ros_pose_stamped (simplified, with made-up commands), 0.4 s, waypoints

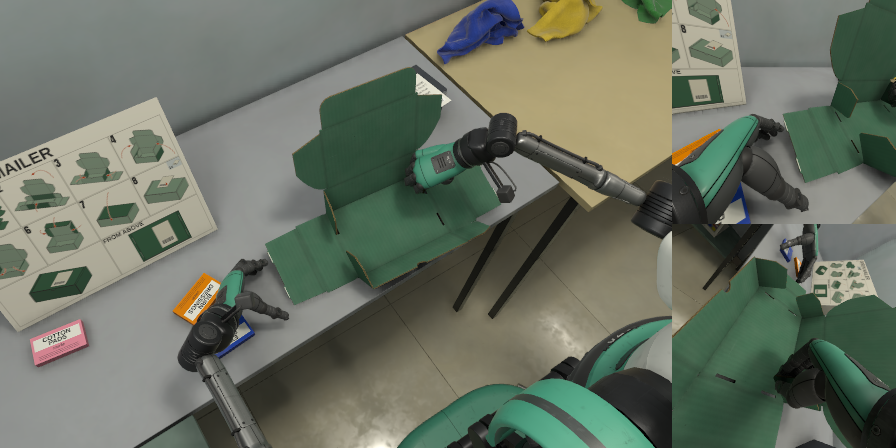R 570 -58 876, 34 -14 -93, 24 97 -6, 0, tips 15 41 123, 20 54 126, 3 52 125, -12 50 121, -27 48 109. L 540 320 842, -9 -71 -70, -99 12 1, 96, tips 15 13 123, 21 -106 124, 4 -107 125, -12 -107 122, -28 -104 102. Base. Camera 124 456 1777, 44 -29 -85, -52 -85 2
right_pose: {position: {x: 0.5697, y: -0.0585, z: 0.8762}, orientation: {x: 0.112, y: 0.976, z: -0.050, w: 0.179}}
right_gripper: {position: 0.0000}
right_thumb: {thumb_x: 0.0148, thumb_y: 0.0411, thumb_z: 0.1228}
right_index: {index_x: 0.0198, index_y: 0.0536, index_z: 0.1257}
right_middle: {middle_x: 0.0030, middle_y: 0.0517, middle_z: 0.1246}
right_ring: {ring_x: -0.0122, ring_y: 0.0496, ring_z: 0.1213}
right_little: {little_x: -0.0272, little_y: 0.0483, little_z: 0.1093}
left_pose: {position: {x: 0.5402, y: 0.3199, z: 0.8420}, orientation: {x: 0.614, y: -0.687, z: 0.255, w: 0.292}}
left_gripper: {position: 0.0960}
left_thumb: {thumb_x: 0.0155, thumb_y: 0.0127, thumb_z: 0.1226}
left_index: {index_x: 0.0215, index_y: -0.1055, index_z: 0.1243}
left_middle: {middle_x: 0.0039, middle_y: -0.1067, middle_z: 0.1250}
left_ring: {ring_x: -0.0125, ring_y: -0.1067, ring_z: 0.1216}
left_little: {little_x: -0.0280, little_y: -0.1044, little_z: 0.1022}
base: {forward: 0.0000, left: 0.0000, turn_left: 0.000}

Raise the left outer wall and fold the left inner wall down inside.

right_pose: {position: {x: 0.5704, y: -0.0584, z: 0.8878}, orientation: {x: 0.113, y: 0.976, z: -0.051, w: 0.178}}
right_thumb: {thumb_x: 0.0188, thumb_y: 0.0701, thumb_z: 0.1079}
right_index: {index_x: 0.0195, index_y: 0.0335, index_z: 0.1163}
right_middle: {middle_x: 0.0050, middle_y: 0.0427, middle_z: 0.1196}
right_ring: {ring_x: -0.0116, ring_y: 0.0459, ring_z: 0.1194}
right_little: {little_x: -0.0269, little_y: 0.0477, little_z: 0.1090}
left_pose: {position: {x: 0.5404, y: 0.3199, z: 0.8408}, orientation: {x: 0.614, y: -0.687, z: 0.255, w: 0.292}}
left_thumb: {thumb_x: 0.0157, thumb_y: 0.0130, thumb_z: 0.1229}
left_index: {index_x: 0.0211, index_y: -0.1057, index_z: 0.1242}
left_middle: {middle_x: 0.0036, middle_y: -0.1071, middle_z: 0.1254}
left_ring: {ring_x: -0.0125, ring_y: -0.1069, ring_z: 0.1216}
left_little: {little_x: -0.0281, little_y: -0.1044, little_z: 0.1022}
base: {forward: -0.0002, left: 0.0000, turn_left: 0.000}
